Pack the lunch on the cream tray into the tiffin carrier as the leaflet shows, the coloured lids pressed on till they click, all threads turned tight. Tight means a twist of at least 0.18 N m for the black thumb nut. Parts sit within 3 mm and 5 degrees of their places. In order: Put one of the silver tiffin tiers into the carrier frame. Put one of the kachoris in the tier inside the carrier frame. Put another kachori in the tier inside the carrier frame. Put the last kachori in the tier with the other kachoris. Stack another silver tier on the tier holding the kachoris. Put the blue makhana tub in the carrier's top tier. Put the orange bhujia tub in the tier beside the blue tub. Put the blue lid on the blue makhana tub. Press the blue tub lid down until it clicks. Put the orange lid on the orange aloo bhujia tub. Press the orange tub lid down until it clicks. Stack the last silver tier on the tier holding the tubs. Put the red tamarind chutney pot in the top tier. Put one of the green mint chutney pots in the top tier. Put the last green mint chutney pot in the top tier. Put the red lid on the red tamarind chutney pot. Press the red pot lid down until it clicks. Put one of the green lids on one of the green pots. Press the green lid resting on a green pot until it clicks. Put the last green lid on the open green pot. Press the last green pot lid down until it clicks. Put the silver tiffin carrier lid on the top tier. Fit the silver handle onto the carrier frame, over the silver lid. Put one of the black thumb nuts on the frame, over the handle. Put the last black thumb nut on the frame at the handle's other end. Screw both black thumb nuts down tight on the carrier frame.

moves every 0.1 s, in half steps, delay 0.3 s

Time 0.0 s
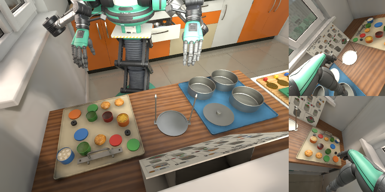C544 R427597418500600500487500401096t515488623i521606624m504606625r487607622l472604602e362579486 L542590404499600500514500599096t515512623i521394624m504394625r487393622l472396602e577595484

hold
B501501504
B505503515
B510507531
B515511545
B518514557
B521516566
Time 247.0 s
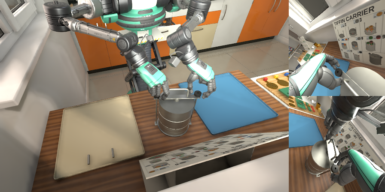C544 R507603358501600499580499440034t515522624i524571626m507571625r490541566l478540559e414545413 L547604359499600501411498545034t515478624i524428625m506429626r490460566l478461559e561556448

R501498502501504502500 L500496500500504500500
Ri500494500 Lt500495500m500506500
Rt500504500i500496500m500495500 L501498502t500495500i500505500m500505500
Rt500504500i500496500 Lm500505500
Rt500499500i500499500m500495500 Lt500501500i500505500m500501500
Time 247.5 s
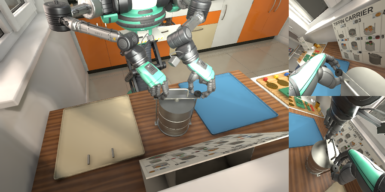C544 R507603358501600500579500438025t515527624i524566625m507567625r490541566l478540559e414545413 L547604358499600501411498546025t515473625i524433625m506434625r490460566l478461559e561556448

Rt500503499i500498499m500499499 Li500505500
Rt500507498i499496499m500498498r500500497l501500498 L500500500500508500500t500495499i500501500m500502499
Ri500497499 L498500501500546500500t500490498i499501499m500505498r500499498l501499499
Rl501500497 L498500501500586500500t500491498m500503499r500500497l501499498e596504530
Ri500496499m499497499r500500497 L501500502500606500500m500504499l501500497
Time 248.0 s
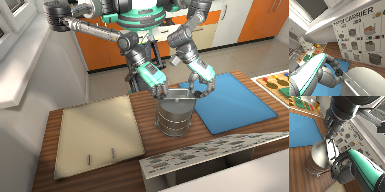C544 R508603358501600500579499438023t515527624i524564625m507565625r490541566l478540559e415545413 L547604358499600501412498547023t516474625i524437626m506436626r490460566l478461559e562556448

Rt500504499i499497499l500500498 L501500502500612500500i500503500r500500497l500500498
Rr499500497l500500498 L500500503500612500500t499492498i500503499r500500497l500500498
R500498500500504500500t501505499r499501498l500501498 L498498501498608501500m500505498r500500497l500500498e550508529
R500498500500532500500m500498500 L500498500498600501500t498493498i499504499r500500497l500499498
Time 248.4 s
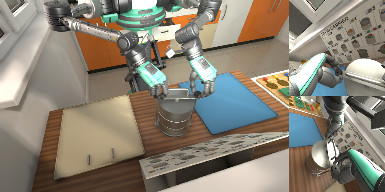C544 R507603358501600500579499438021t515528624i524564625m506565625r491540562l479540556e414545413 L547604359500600502454499589021t517472624i523436625m506436626r490460563l479461557e581558456

R498498501500566500500 L500498500498592501500l500499498
R498498501498584501500 L500498500498590501500r500499498
R497498500498588501500 L500498500500590503500
R499498498500592500500t501505499i499496499m500497499 L500498500501588502500i500503499l500499499e435486465
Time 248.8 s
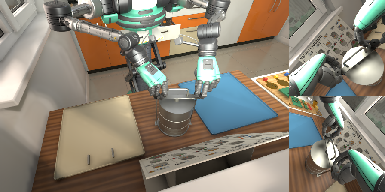C544 R507603358501600500568500427021t515528624i524564625m506565625r490541560l479541554e415544413 L547604359501600501527499596020t516471624i524436625m506436625r491460560l479460554e587560459

R499500498500600500500r500501499 L498498501500560503500r499499499
R497498500500608500500t500504499 L498496501498526501500
R498498501500612500500t500506499e600498486
R498498501501612502500
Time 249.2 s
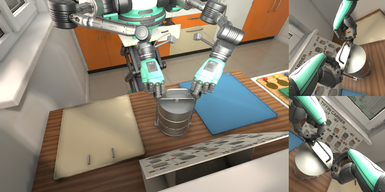C544 R507603358500600500510500400021t515528624i524565625m506564625r490541559l479541554e426542410 L547604359500600500578500562020t516472624i524436625m506436625r491459558l478459553e577559454

R497498503501612502500t501507499
R497500503501610502500t502508498l500500499e600518506
R497500503501576502500r500500499
R498498501498532501500
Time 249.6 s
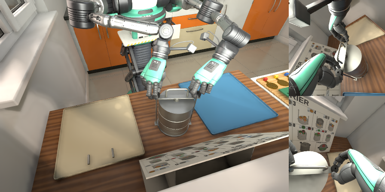C544 R507603358501600501435501424021t514527624i523564625m506563625r490542559l479541554e447544408 L547604359499600500581501558020t516472624i524436625m506436625r490458558l478459553e576559453

hold
R497498500500500500500r500501499
Rt503507499l500501499
hold
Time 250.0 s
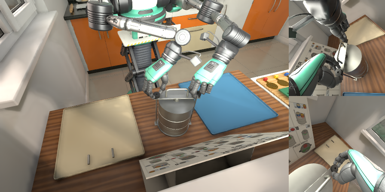C544 R507603358500600500408500460020t514528624i523564625m506563625r490542558l478541553e456545409 L547604359499600500581501558020t516472624i524436625m506436625r490458558l478459553e576559453

Lt497493498r500499499
Rt503505499i500498500l501500500
Rt503506499r500499501l501499501
Rt503507499i500497500 L500494500
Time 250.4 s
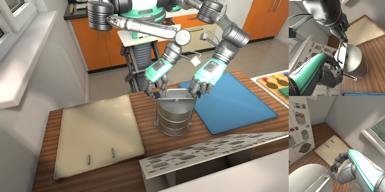C544 R507603358500600501408500460021t514528624i523564625m506563625r490543557l478542552e457545409 L547604359499600500581501558020t516472624i524436625m506436625r490458558l478459553e576559453

Rt503508498
hold
Rr500501499l500500499 L500496503
R498500501i499496499
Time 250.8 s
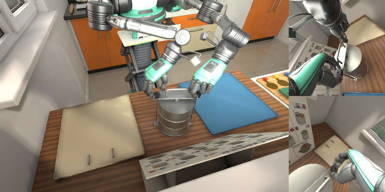C544 R507603358500600501408501460021t514528625i524564626m506563625r490542558l479541553e456545409 L547603359499600500581501558021t515472624i524436625m506436626r490458557l478459552e576559453

Rt502505499i499498499 L501496502t499496499i500502499m500503499
R498500501500498500500t500501500i500499500r500499501l500500501 L500496500500498500500t500499500i500501500m500501500
R499498498500496500500t500499500i500501500m500501500r500499501 L500496500500496500500t500501500i500499500m500499500
Rt500499500i500502500m500502500 L500494500t500502500i500498500m500499500
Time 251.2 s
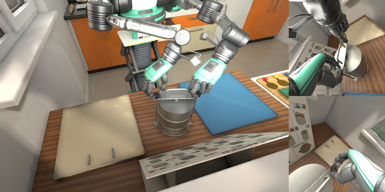C544 R507603358500600501408500460020t515528624i524564626m506563625r490542557l478541552e456545409 L547603359499600500581501558021t515472624i524436625m506436626r490458557l478459552e576559453

R500500497500482500500t500498500i500503500m500503500 Lt500502500i500497500m500498500
R502500499500440500500t501498500i500504500m500504500e448478496 Lt500503500i500497500m500497500
R500498500500404500500t501495499i500506500m500506500r500500502l500500501 Lt500504500i500494500m500494499r500500502l500500502
R498498501500390500500t501497500m500505501r500500503l500500502 Lr500501504l500501504
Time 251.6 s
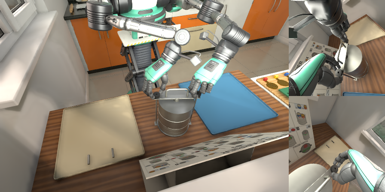C544 R507603358500600501410500457024t514525625i524565625m506564624r490542558l478541553e455545409 L547603359499600500580501560024t515474624i524435625m506434626r490458557l478459552e577559453

R500498503499388498500m500504501r500500504e397484507
R501498502499388498500r500500503l501498503 L498500501m500499500l501502505
R501498502500390500500t500501500l501499504 L500500500500486500500r500500502
R501498502502396499500r500500502l501499503e420510519 L502500499500450497500r500500502
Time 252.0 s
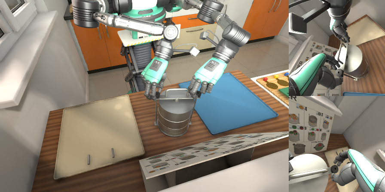C544 R507603358499600500457500410034t515522624i524571625m506570625r490541561l478541555e436540409 L547603359499600500580501560033t515477624i524429625m506429625r490458560l478459555e577559453

R501498502500404497500 L500500500499420498500r500500502
R502498499500408497500r500500502l500500501 L498498501498412501500r500500502l500500501
R500500500500412497500l500500501 L500502503500412503500r500500502
R500498497500426497500r500499501 L499500498500408500500
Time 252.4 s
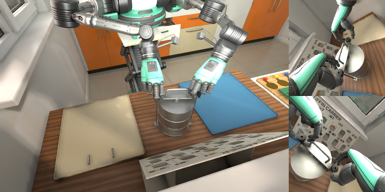C544 R507603358499600500532500405034t515522624i524571625m506571625r490541564l479539558e419542412 L547603358501600500564499577034t515478624i524429625m506428625r490459563l479461559e584559458

R499500496500460497500r500499501 L499500498500402500500
L499498498500394500500r500501501
L500498500501390502500
R501498502500500500500 L500498500500386500500e413486457
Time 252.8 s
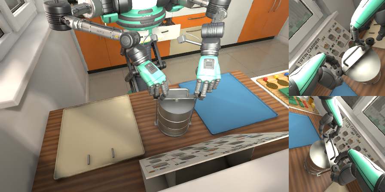C544 R507603358500600499579500438034t515522624i524572625m506571625r490541565l479539559e414545413 L547603359501600501504499600034t515478624i524429625m506428625r490459565l478461560e586555459

Re498494501 L500500500500386500500
L498500501500400500500
L497498503503440500500
L498498504503478500500
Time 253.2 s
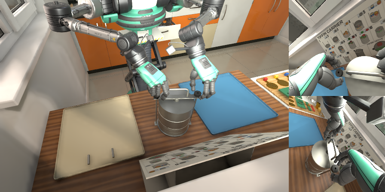C544 R507603358500600500580499440034t515522624i524572625m506571625r490540566l479539559e414545413 L547604358499600501432499573034t515478624i524429625m506428625r490460566l478461560e570553450

hold
hold
hold
hold
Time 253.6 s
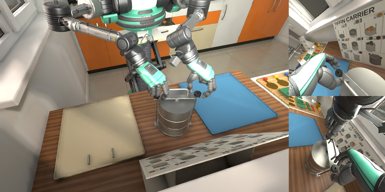C544 R507603358501600500580499439034t515522624i524572625m506571625r490540566l479539559e414545413 L546603358499600501410498543034t515478624i524429625m506428625r490460566l478461560e561553448

L499502498
hold
hold
hold
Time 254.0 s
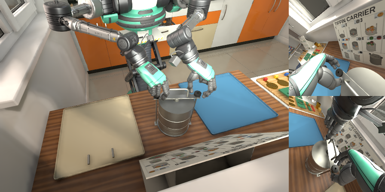C544 R507603358501600500580499439034t515522624i524572625m506571625r490540566l479539559e414545413 L547604359499600501410498544034t515478624i524429625m506428625r490460566l478461560e560553448

R500500500500502500500t500504500i500496500m500496500 L500500500499502498500t500496500i499504500m500504500
R500500500500504500500t500505500i500495500m500495500 L501502502499504498500t500495500i499505500m500505500
Rt500505500i500495500m500495500 Lm500505500
Rt500505500i500494500m500495500 Lt500496500i500505500m500505500
Rt500500499i500495500m500495500 Lt500501500i500504500m500505500
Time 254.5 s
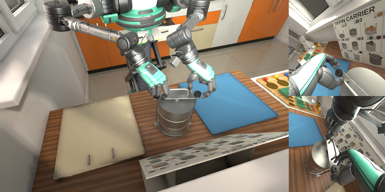C544 R507603358501600500579499439031t515524624i524570626m506569625r490540566l479539559e415545413 L547604358499600501410499545031t515476624i524430625m506430625r490460566l478461560e561554448

Rt500499500i500494500m500495500 Li500505500m500505500
Rt500502500i500499500m500499500 Li501500500m500505500
R498500501t501508499i500498499m500498499r500500499l500500499 L500498500498508501500t500495499i500501499m500501499
Rt501511498i499498499m500498498r500500497l500500497 L498498501500546500500t500493499i500501499m500501499r500500498l501500498
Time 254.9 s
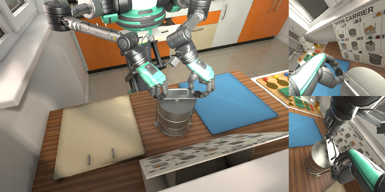C544 R507603358501600500578499438023t515526624i524564626m506564626r490540566l479539559e415545413 L547604359499600501411499545023t515474625i524435625m506436625r490460566l478461560e561554448

Rl501500497 L498498501500586500500m500500499r500500497l501500497e598498531
Ri499495499m500495498r500500497 L498498501500608500500t500496499i499502500m500502499
Rr500500497l501501498 L498498501500612500500r500500497l500500498
Rt500507499l500500498 L498498501500610500500t499496499i499504499m500503499r500499498l500499498e570510538
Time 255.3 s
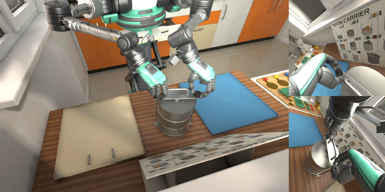C544 R507603358501600500579499438021t515528624i524564626m506564626r490540564l479539558e414545413 L547604358500600501423499564022t516473624i524436625m506437625r490460565l479461559e572554451

R500498500500504500500t500506499i500497499m500496499r500500497l500500498 L498498501500608500500t499495499r500499498
R498498501500532500500m500497499r499501498l500501498 L498496501498602501500i500505499m500504499r500499498l500499498
R498498501500564500500l500501499 L498496501498592501500t499494499r500499497l500499498
R498500501500584500500 L498496501498588501500l500499498
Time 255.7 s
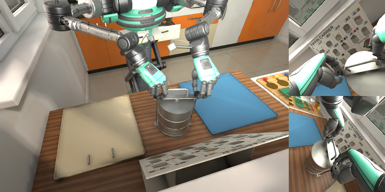C544 R507603358501600500578499438021t515528625i524563626m506563625r491540561l479540555e414545413 L547604359501600501491499600021t516472624i523435625m506436625r490459561l479460556e587556459

R498498501500592500500 L500496500501590502500l500499498
R498498501500596500500t501507498i499496499m500495498 L500496500501590502500r500499499
R497498500500602500500t501508498 L498496501498562501500
R497498500500608500500r500501499l500500499e593494481
